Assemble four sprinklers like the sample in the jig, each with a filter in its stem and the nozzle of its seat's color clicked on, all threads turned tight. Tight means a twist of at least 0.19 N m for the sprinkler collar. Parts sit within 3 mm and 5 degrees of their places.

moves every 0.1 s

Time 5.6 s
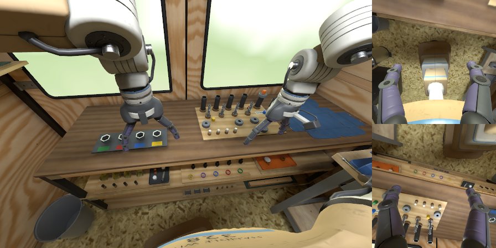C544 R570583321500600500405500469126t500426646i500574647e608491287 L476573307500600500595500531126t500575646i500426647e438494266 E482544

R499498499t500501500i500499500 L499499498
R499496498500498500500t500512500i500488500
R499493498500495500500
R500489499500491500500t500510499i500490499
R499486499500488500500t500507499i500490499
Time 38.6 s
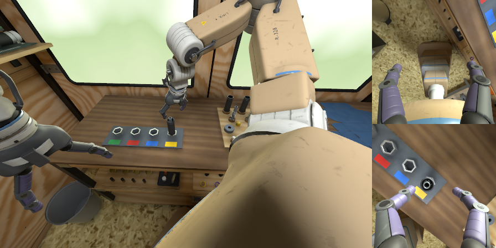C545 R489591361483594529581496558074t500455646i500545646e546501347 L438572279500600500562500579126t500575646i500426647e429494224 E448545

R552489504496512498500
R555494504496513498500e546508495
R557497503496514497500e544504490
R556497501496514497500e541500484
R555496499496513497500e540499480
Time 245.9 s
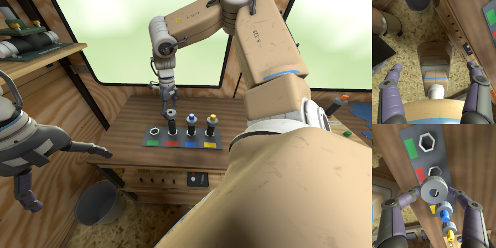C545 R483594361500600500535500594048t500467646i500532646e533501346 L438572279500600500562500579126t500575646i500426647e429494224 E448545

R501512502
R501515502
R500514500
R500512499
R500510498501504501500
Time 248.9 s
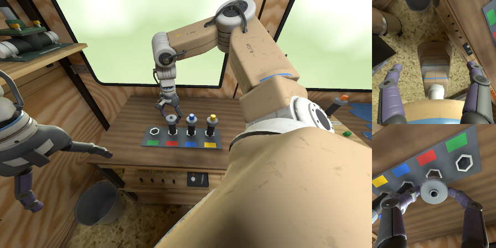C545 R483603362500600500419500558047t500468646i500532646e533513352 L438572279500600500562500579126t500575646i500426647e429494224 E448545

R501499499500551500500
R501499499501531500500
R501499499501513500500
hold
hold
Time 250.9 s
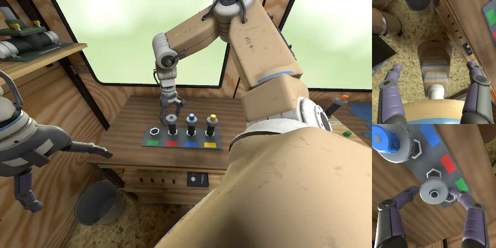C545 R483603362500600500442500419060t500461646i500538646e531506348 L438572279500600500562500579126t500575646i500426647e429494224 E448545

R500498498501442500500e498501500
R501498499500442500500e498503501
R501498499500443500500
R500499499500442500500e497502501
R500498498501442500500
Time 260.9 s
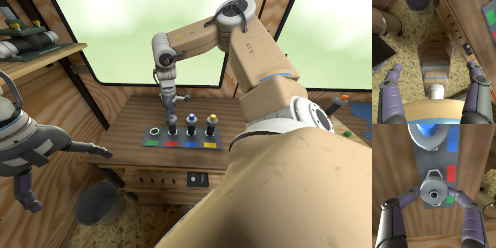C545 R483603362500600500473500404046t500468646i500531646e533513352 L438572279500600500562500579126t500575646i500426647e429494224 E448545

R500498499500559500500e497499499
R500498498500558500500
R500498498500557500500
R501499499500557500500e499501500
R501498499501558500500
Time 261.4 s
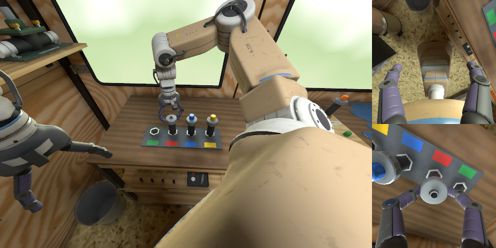C545 R483603362500600500403500474046t500468646i500531646e533513352 L438572279500600500562500579126t500575646i500426647e429494224 E448545

R500498498501558500500e498498499
R500498498500559501500
R500498499500558501500
R501498499500557500500e498500500
R501498499500550500500
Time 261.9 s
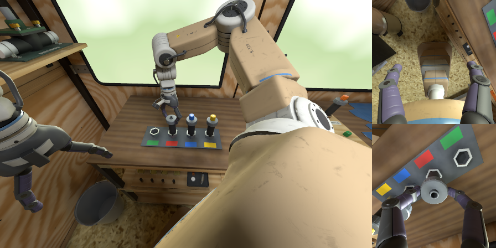C545 R483603362500600500428500569046t500468646i500531646e533513352 L438572279500600500562500579126t500575646i500426647e429494224 E448545

R500498498500540500500
R500498498500524500500
R500498498500509500500
hold
hold
R501498499501501500500t500514497i500481495
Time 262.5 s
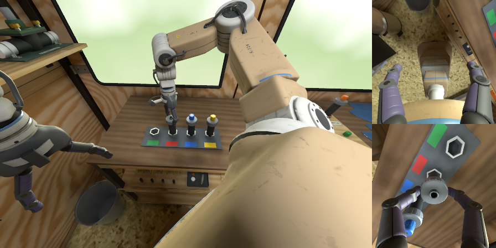C545 R483604362500600500451500587046t500468646i500531646e533513352 L438572279500600500562500579126t500575646i500426647e429494224 E448545

R501498499501502500500t500505499i500493499
R500498499500501500500t500499500i500501500
R500498498500495500500t500497500i500503500
R500498498500478500500t500495500i500505500
R501498498500461500500t500494500i500506500
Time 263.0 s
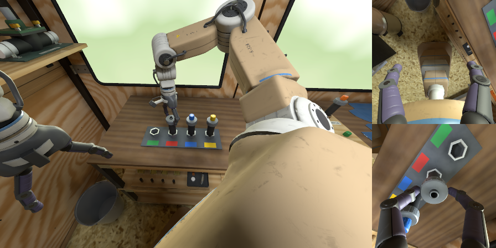C545 R483603362500600500435500576055t500464646i500535647e533513352 L438572279500600500562500579126t500575646i500426647e429494224 E448545

R501498499500449500500t500496500i500504500
R501499499500445500500t500499500
R500499499500442500500
R500498498500442500500
R500498498500442500500e496495497
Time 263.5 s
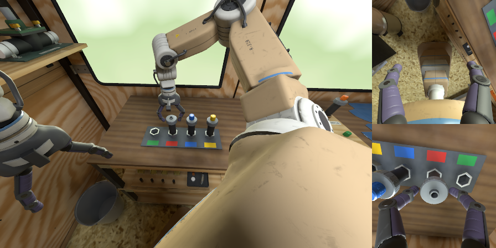C545 R483603362500600500401500486060t500461646i500538647e532509350 L438572279500600500562500579126t500575646i500426647e429494224 E448545

R500498498500441500500
R500498499500442500500
R500498499500443500500
R501499499501443500500e497500499
R501498498501443500500
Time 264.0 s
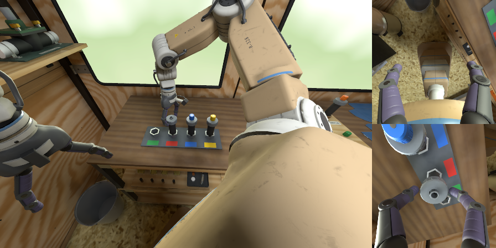C545 R483604362500600500462500408060t500461646i500538647e531506348 L438572279500600500562500579126t500575646i500426647e429494224 E448545

R501498498500442500500e499504502
R500498499500442500500
R500499499500442500500e498503501
R500498498501441500500e497502500
R500498498500442500500
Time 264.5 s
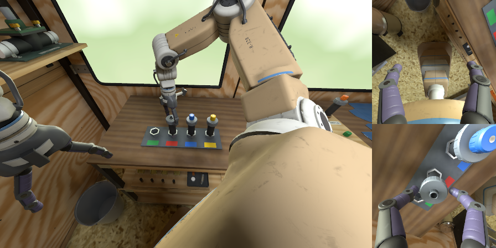C545 R483603362500600500561500420060t500461646i500538647e531506349 L438572279500600500562500579126t500575646i500426647e429494224 E448545

R500498499500442500500e497501500
R500498499500441500500e498502501
R501499498500442500500e499504502
R501498498501441500500
R501498499501443500500e498502500
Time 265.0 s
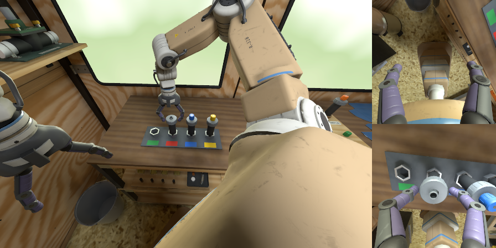C545 R483603362500600500599500513060t500461646i500538647e531506348 L438572279500600500562500579126t500575646i500426647e429494224 E448545

R500498499500442500500
R500499499500443500500e499504502
R500498499500444500500
R501499498500452500500e497500499
R500498498500470500500
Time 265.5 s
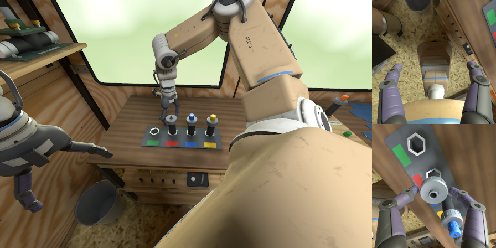C545 R483603362500600500548500587060t500461646i500538647e530505348 L438572279500600500562500579126t500575646i500426647e429494224 E448545

R500498498500488500500
hold
hold
R501499499500502500500t500505500i500495500
R501499499500503500500
R501498498500505500500t500505500i500495500
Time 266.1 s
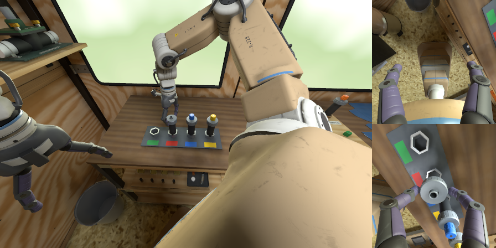C545 R483603362500600500546500589054t500465646i500535647e530505348 L438572279500600500562500579126t500575646i500426647e429494224 E448545

R500498498500508500500t500505500i500495500
R500498498501518500500t500505500i500495500
R500498499501531500500t500503499i500495499
R500498499500545500500t500510497i500483496
R500499499500553500500t500518495i500473492e501510506
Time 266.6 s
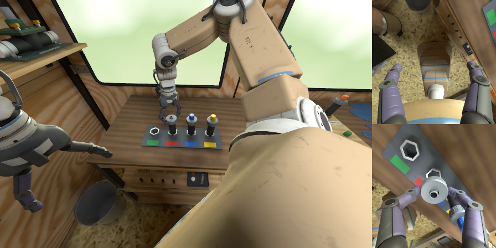C545 R483603362500600500579500561048t500467646i500532647e531506349 L438572279500600500562500579126t500575646i500426647e429494224 E448545

R500498499500557500500t500521494i500471490
R500498498500559500500t500521494i500470490
R500498498501559500500t500521494
R500498498501558500500e501509504
R501498499500559500500
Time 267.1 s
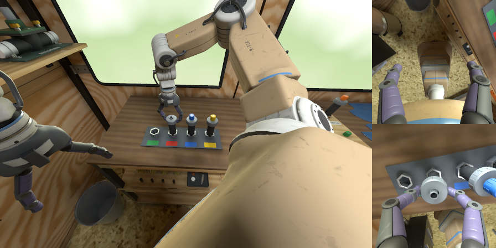C545 R483604362500600501593500464046t500469646i500531646e532511351 L438572279500600500562500579126t500575646i500426647e429494224 E448545

R501498499500559501500
R500498499500558500500
R500498498500558500500
R500498498500558500500
R500498498501559500500e497498499
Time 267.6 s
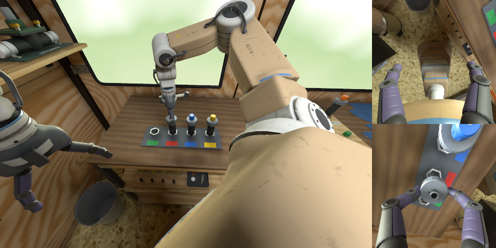C545 R483603362500600500515500401046t500469646i500531646e533514352 L438572279500600500562500579126t500575646i500426647e429494224 E448545

R501498499500558500500
R501498498500559500500
R500499499500558500500e498499499
R500499499500558500500
R500498498500557500500e498499499
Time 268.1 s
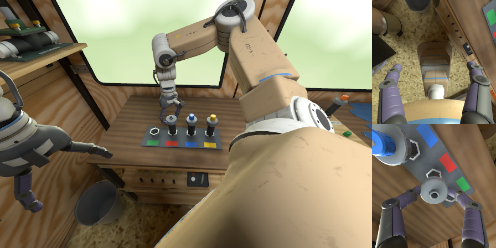C545 R483604362500600500422500437046t500469646i500531646e533513352 L438572279500600500562500579126t500575646i500426647e429494224 E448545

R501498498501558500500
R500498498501559500500
R500498499500558500500e498500500
R500498499500550501500
R500498499500541500500
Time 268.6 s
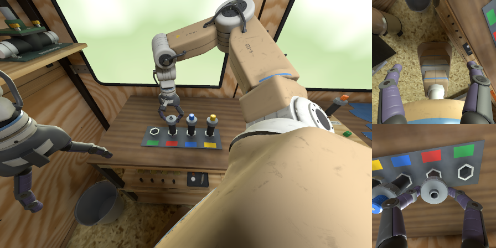C545 R483604362500600500405500530046t500468646i500531646e533513352 L438572279500600500562500579126t500575646i500426647e429494224 E448545

R500498498500525500500
hold
R499498496500503500500
hold
R499498497
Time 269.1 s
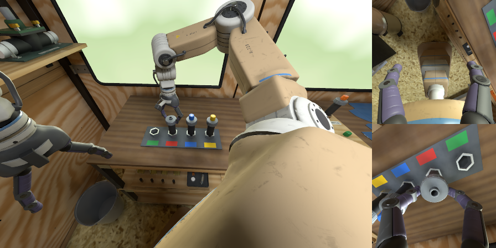C545 R483604362500600500413500550046t500468646i500531646e532513352 L438572279500600500562500579126t500575646i500426647e428494224 E448545

Rt500516496i500477494
Rt500505499i500492499
R499497497t500499500i500501500
Rt500497500i500503500
R500495497t500496500i500505500
R501486498t500493500i500507500
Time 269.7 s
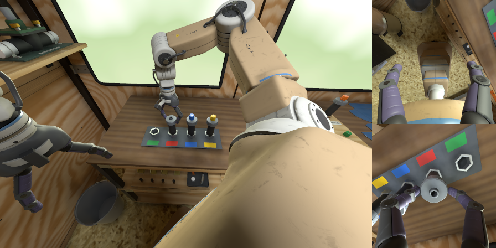C545 R483602362500600500414500551054t500464646i500535647e533513352 L438572279500600500562500579126t500575646i500426647e429494224 E448545

R503476499e503485494
R511465498500497501500t500497500i500503500e512477491
R522460496500493500500e523477491
R538469495499488500500e536480491
R552484495498484500500e546486491
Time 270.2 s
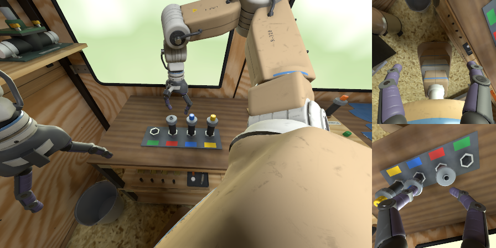C545 R495587361499600500408499540063t500460646i500539647e544503348 L438572279500600500562500579126t500575646i500426647e429494224 E448545

R558494494498482500500e551492490
R559498494498482499500e549495487
R559499493498482499500e547496483
R557498493498482499500e543495479
R558498493499482499500e541495476
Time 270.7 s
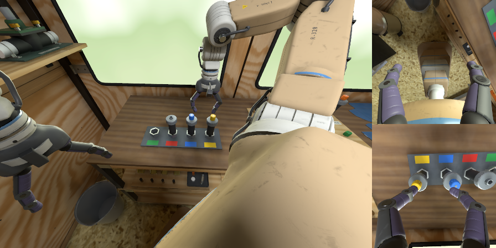C545 R524587358498600496400499508063t500460646i500539647e571500340 L438572279500600500562500579126t500575646i500426647e428494224 E448545

R558499493499482499500e536493473
R559499494498482498500e532494472
R560498494498481498500e529496471
R559498493499481498500e525496470
R560498493499482498500
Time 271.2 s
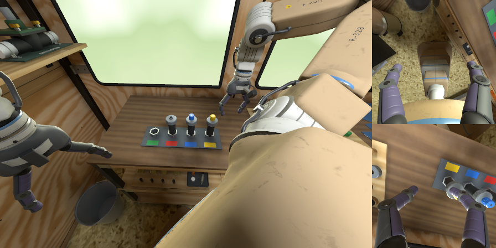C545 R554587355500600494403499476063t500460646i500539647e589499324 L438572279500600500562500579126t500575646i500426647e428494224 E448545

R560498493499482498500
R559498494499482498500
R560498494499481498500
R561498494499481498500e508497481
R560498494499481497500e506498484
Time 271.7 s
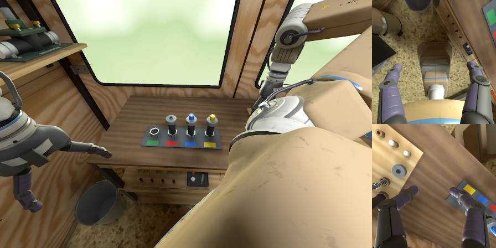C545 R584587353503600492416498446063t500460646i500539647e596497310 L438572279500600500562500579126t500575646i500426647e428494224 E448545

R559498493499482497500
R559497493499482497500
R560498493499481497500
R558504494500482497500
R556512494500483497500
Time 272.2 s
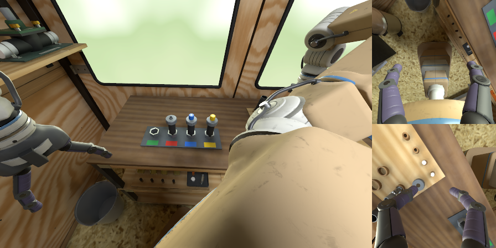C545 R613589350508599492437499422063t500460646i500539647e598496305 L437572279500600500562500579126t500575646i500426647e428494224 E448545

R547526495500486497500
R534539496500489498500
R521547498500493498500
R512549498501496498500
R506540499
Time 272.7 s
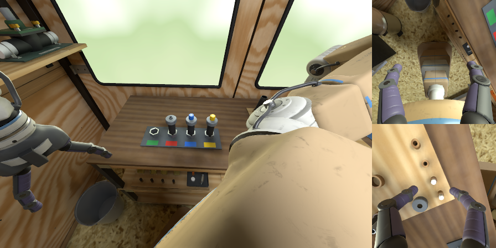C545 R626611349510599492449499414063t500460646i500539647e604507310 L437572279500600500562500579126t500575646i500426647e428494224 E448545

R502528499
R501514499
hold
hold
hold
R500506498500500499500t500512500i500488500
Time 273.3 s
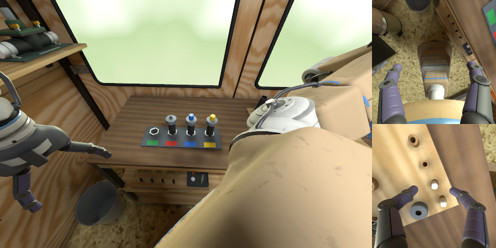C545 R626617349511599493449500414063t500460646i500539647e605512312 L437572279500600500562500579126t500575646i500426647e428494224 E448545

R500513497
R500516497500500499500t500512500i500488500
R500513498t500505500i500495500
R500507499t500506499i500491498
R500501499t500504500i500495500
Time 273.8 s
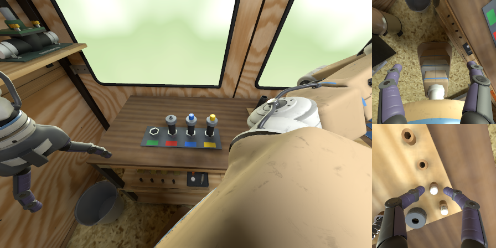C545 R626624348513599493449500414035t500474646i500525647e606516314 L437572279500600500562500579126t500575646i500426647e428494224 E448545

Rt500505500i500495500
Rt500505499i500493498
Rt500513496i500481494
Rt500503499i500495499
Rt500497501i500505502
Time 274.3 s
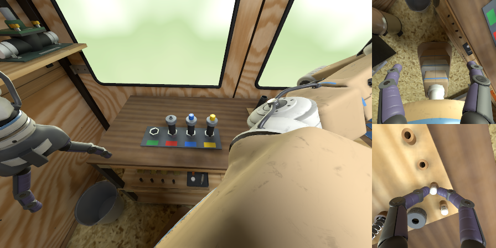C545 R626624349513599493449501414012t500484644i500513644e606516314 L437572279500600500562500579126t500575646i500426647e428494224 E448545

Rt500494502i500509503
R499499499
Rt500499501i500503501
hold
hold
Rt500505500i500495500
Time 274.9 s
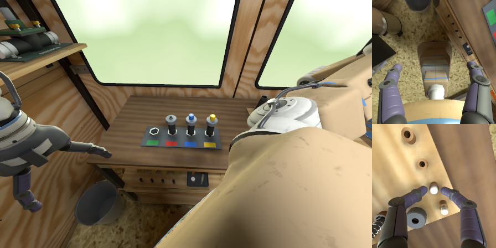C545 R626624349513599493449501414025t500479646i500521647e606516314 L437572279500600500562500579126t500575646i500426647e428494224 E448545

Rt500506500
Rt500506500i500494500
Rt500505500i500494500
Rt500505500i500494500
Rt500502499i500498499
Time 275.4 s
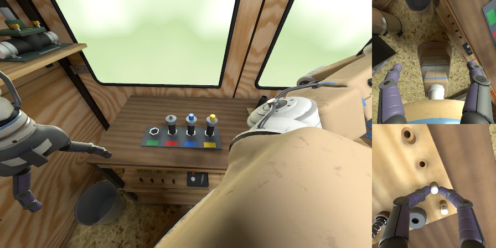C545 R626624349513599493449501414012t500486647i500515648e606516314 L437572279500600500562500579126t500575646i500426647e428494224 E448545

Rt500505498i500493497
Rt500508496i500487494
Rt500510495i500485493
hold
R500492498t500510496i500485494
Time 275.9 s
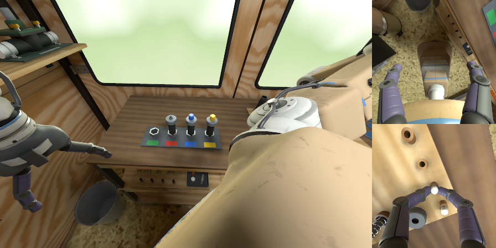C545 R626624349513599493449501414010t500487645i500514646e606516314 L437572279500600500562500579126t500575646i500426647e428494224 E448545

R500480498
R500466499
R499454499
R497446499500499500500
R491444499499497500500
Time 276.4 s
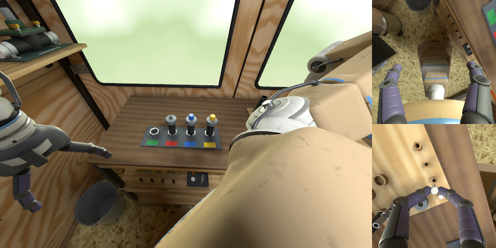C545 R625603349514599494450501414010t500487646i500514646e602504309 L437572279500600500562500579126t500575646i500426647e428494224 E448545

R480448501499494501500
R468454502499490501500
R458465502500487501500
R450474503500485501500e490486494
R446483503499483501500e500499499
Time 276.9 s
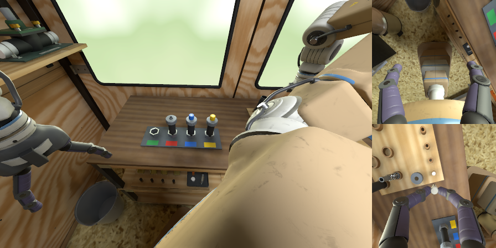C545 R606584351515599496469501405010t500487646i500514646e594491303 L437572279500600500562500579126t500575646i500426647e428494224 E448545

R444489504499482501500e503505505
R443493504500482501500e498503511
R443497504499482501500e493499517
R442498503499482501500
R442500503499482502500
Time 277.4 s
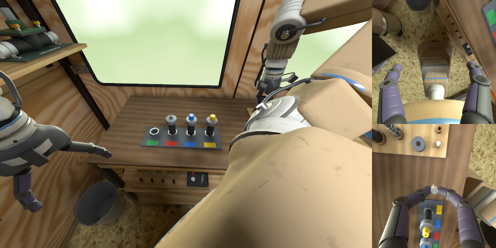C545 R577582353516599500500500400010t500487646i500514646e592491309 L437572279500600500562500579126t500575646i500426647e428494224 E448545

R442500503500482502500
R441500504500481502500
R442499504499482501500
R442500504499482501500e470501534
R441500504500482501500e469504534
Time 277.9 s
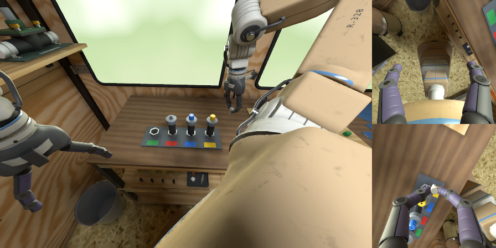C545 R547582356515599504533499406010t500487646i500514646e579489324 L438572279500600500562500579126t500575646i500426647e428494224 E448545

R443499503500482502500e464500527
R443499503500482502500e460499524
R443499503500482502500e458502522
R442499504500482501500e456506522
R442499504500482501500e455507519
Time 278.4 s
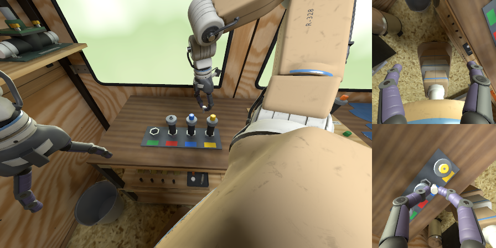C545 R517582359513599509561499421010t500487646i500514646e558489336 L438572279500600500562500579126t500575646i500426647e428494224 E448545

R442499504500481502500e455510517
R443499504499481502500e455510513
R444500504500482501500e454511509
R445500504500483501500e454511504
R455503502500486502500e463515505
